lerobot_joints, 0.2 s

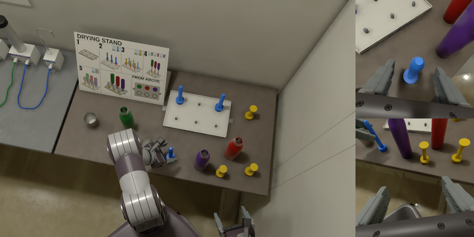R joints -16 10 38 139 136 53 -7, 296 10 988, 32 67 -67, 90 -43 0, 94. L joints 70 2 72 106 100 43 0, 279 355 908, 67 -11 -74, -17 -99 0, 70. Torso joints 751. Base. Camera 65 68 2193, 25 28 -93, 78 -62 2
{"right_j1.pos": -16.2, "right_j2.pos": 10.4, "right_j3.pos": 37.9, "right_j4.pos": 138.7, "right_j5.pos": 135.6, "right_j6.pos": 53.1, "right_j7.pos": -6.5, "right_grip.pos": 100, "left_j1.pos": 69.9, "left_j2.pos": 1.8, "left_j3.pos": 72.3, "left_j4.pos": 105.6, "left_j5.pos": 100.2, "left_j6.pos": 42.6, "left_j7.pos": 0.1, "left_grip.pos": 75, "t1.pos": 751.4, "forward.pos": 0.0, "left.pos": 0.0, "turn_left.pos": 0.0}

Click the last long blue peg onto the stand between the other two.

{"right_j1.pos": -16.2, "right_j2.pos": 10.4, "right_j3.pos": 37.9, "right_j4.pos": 138.7, "right_j5.pos": 135.6, "right_j6.pos": 53.1, "right_j7.pos": -6.5, "right_grip.pos": 100, "left_j1.pos": 69.4, "left_j2.pos": 1.8, "left_j3.pos": 72.8, "left_j4.pos": 105.2, "left_j5.pos": 101.0, "left_j6.pos": 42.7, "left_j7.pos": -0.3, "left_grip.pos": 75, "t1.pos": 751.5, "forward.pos": -0.1, "left.pos": 0.0, "turn_left.pos": 0.0}
